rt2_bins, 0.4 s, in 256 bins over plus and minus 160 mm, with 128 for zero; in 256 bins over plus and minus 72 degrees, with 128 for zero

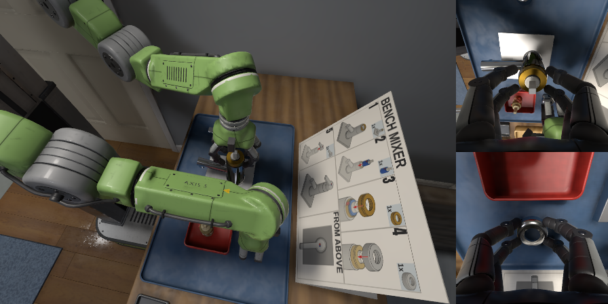R 629 -193 843, 0 -1 -100, -1 100 -1, 33, tips 19 -24 146, 18 25 146, -18 26 146, -18 -25 146. L 555 -22 967, 0 1 -100, 100 2 0, 43, tips 18 29 146, 18 -30 147, -18 -30 147, -18 30 146. Base. Camera 607 -306 1463, -13 51 -85, 98 18 -4

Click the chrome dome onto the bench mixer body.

0 128 128 128 128 128 128 219 128 129 128 128 127 127 128 126 127 128 129 128 128 128 128 128 128 213 168 128 128 128 128 128 128 128 128 128 128 128 128 128 128 128
